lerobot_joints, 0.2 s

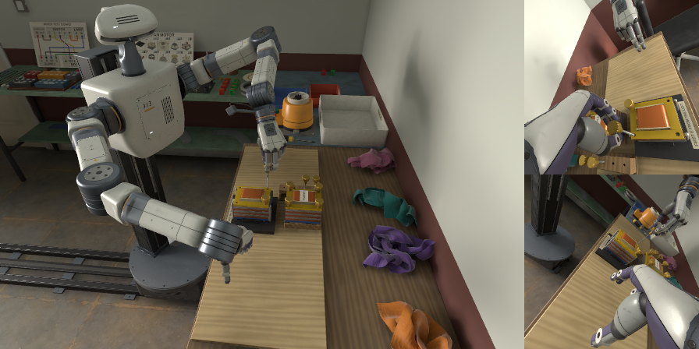R joints 90 34 -91 39 127 -101 -106, 628 -298 142, 0 1 -100, -41 91 1, 96, tips 15 -10 123, 24 103 125, 6 105 125, -10 40 66, -21 39 60. L joints 116 31 -113 105 88 -45 37, 550 27 204, -1 1 -100, -76 66 1, 18, tips 15 -30 124, 24 -63 125, 6 -63 125, -10 -42 56, -22 -42 51. Torso joints 619. Base. Camera 963 -698 807, -41 68 -61, 86 50 -2
{"right_j1.pos": 90.2, "right_j2.pos": 33.8, "right_j3.pos": -91.4, "right_j4.pos": 39.1, "right_j5.pos": 126.8, "right_j6.pos": -100.6, "right_j7.pos": -105.6, "right_grip.pos": 100, "right_thumb_x.pos": 14.7, "right_thumb_y.pos": -10.4, "right_thumb_z.pos": 123.2, "right_index_x.pos": 23.7, "right_index_y.pos": 102.8, "right_index_z.pos": 125.3, "right_middle_x.pos": 6.3, "right_middle_y.pos": 104.7, "right_middle_z.pos": 125.3, "right_ring_x.pos": -9.7, "right_ring_y.pos": 40.3, "right_ring_z.pos": 65.9, "right_little_x.pos": -21.4, "right_little_y.pos": 38.8, "right_little_z.pos": 59.6, "left_j1.pos": 116.4, "left_j2.pos": 31.3, "left_j3.pos": -112.7, "left_j4.pos": 105.0, "left_j5.pos": 88.4, "left_j6.pos": -45.3, "left_j7.pos": 36.9, "left_grip.pos": 19, "left_thumb_x.pos": 15.2, "left_thumb_y.pos": -29.9, "left_thumb_z.pos": 124.4, "left_index_x.pos": 23.6, "left_index_y.pos": -62.8, "left_index_z.pos": 125.4, "left_middle_x.pos": 5.6, "left_middle_y.pos": -63.1, "left_middle_z.pos": 125.5, "left_ring_x.pos": -10.1, "left_ring_y.pos": -42.4, "left_ring_z.pos": 56.0, "left_little_x.pos": -21.9, "left_little_y.pos": -41.8, "left_little_z.pos": 51.0, "t1.pos": 619.3, "forward.pos": 0.0, "left.pos": 0.0, "turn_left.pos": 0.0}

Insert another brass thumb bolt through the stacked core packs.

{"right_j1.pos": 90.2, "right_j2.pos": 33.9, "right_j3.pos": -91.4, "right_j4.pos": 39.1, "right_j5.pos": 126.8, "right_j6.pos": -100.6, "right_j7.pos": -105.6, "right_grip.pos": 100, "right_thumb_x.pos": 14.8, "right_thumb_y.pos": -10.4, "right_thumb_z.pos": 123.2, "right_index_x.pos": 23.7, "right_index_y.pos": 104.4, "right_index_z.pos": 125.3, "right_middle_x.pos": 6.2, "right_middle_y.pos": 104.4, "right_middle_z.pos": 125.3, "right_ring_x.pos": -9.7, "right_ring_y.pos": 40.4, "right_ring_z.pos": 65.7, "right_little_x.pos": -21.2, "right_little_y.pos": 38.7, "right_little_z.pos": 59.6, "left_j1.pos": 116.0, "left_j2.pos": 31.5, "left_j3.pos": -113.0, "left_j4.pos": 105.6, "left_j5.pos": 87.0, "left_j6.pos": -44.6, "left_j7.pos": 37.9, "left_grip.pos": 4, "left_thumb_x.pos": 17.1, "left_thumb_y.pos": -49.8, "left_thumb_z.pos": 118.2, "left_index_x.pos": 21.9, "left_index_y.pos": -52.7, "left_index_z.pos": 122.3, "left_middle_x.pos": 5.3, "left_middle_y.pos": -52.5, "left_middle_z.pos": 121.4, "left_ring_x.pos": -10.3, "left_ring_y.pos": -42.6, "left_ring_z.pos": 55.7, "left_little_x.pos": -21.5, "left_little_y.pos": -41.8, "left_little_z.pos": 51.0, "t1.pos": 619.3, "forward.pos": 0.0, "left.pos": 0.0, "turn_left.pos": 0.0}
